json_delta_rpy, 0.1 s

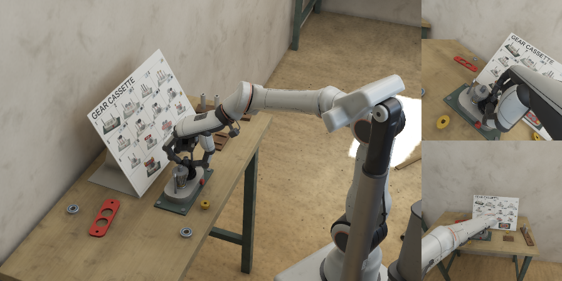R 544 239 83, 3 21 -98, 70 69 17, 17, tips 24 40 155, 24 92 157, 9 64 89, -14 61 79, -31 60 72. Base. Camera -624 947 1246, 65 -44 -62, -57 -82 -1

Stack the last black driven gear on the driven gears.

{"arm": {"position": {"x": 0.0, "y": -0.1, "z": 0.8}, "thumb": {"thumb_x": 0.0, "thumb_y": -2.5, "thumb_z": 1.0}, "index": {"index_x": -0.5, "index_y": 2.5, "index_z": 1.0}}}
